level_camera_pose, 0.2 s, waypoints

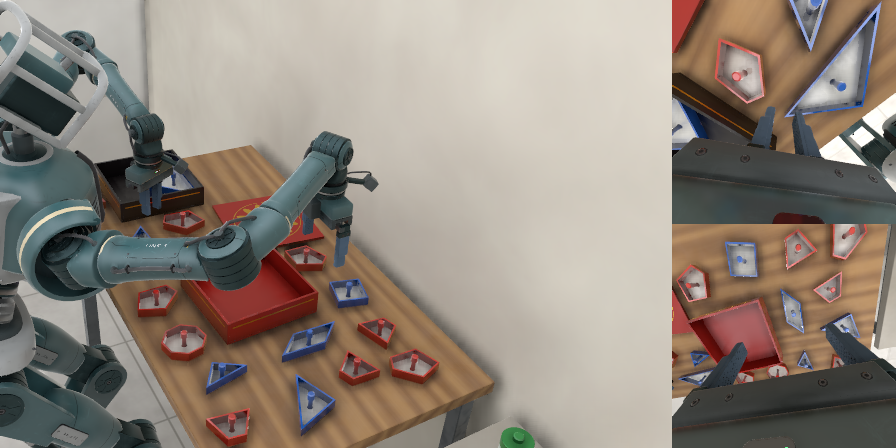R 54 862 1241, 0 100 1, 53 0 -85, 110. L -353 1015 1565, 0 100 1, -52 1 -85, 26. Base. Camera 1103, 5 55 84, 100 -9 0
R513716560500600501553500415110 L412754641500600501448501415026 B500500500

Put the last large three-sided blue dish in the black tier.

R513715560500600500553500415110 L411754625500600500451500413026
